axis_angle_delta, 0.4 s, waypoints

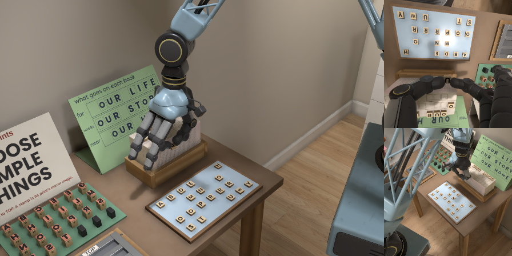R 628 3 931, 3 11 -99, 28 95 11, 10, tips 0 -19 158, 30 107 171, 0 14 160, -30 106 171. Camera 131 787 1608, 40 -73 -56, -88 -47 -2

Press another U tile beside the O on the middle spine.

position: 7.8 -2.7 1.4; rotation: 0.95 -0.09 -0.29 1.5; gripper: 0.0; thumb: 0.0 0.1 0.0; index: 0.0 0.0 0.0; middle: 0.0 -0.3 -0.1; ring: 0.0 0.0 0.0
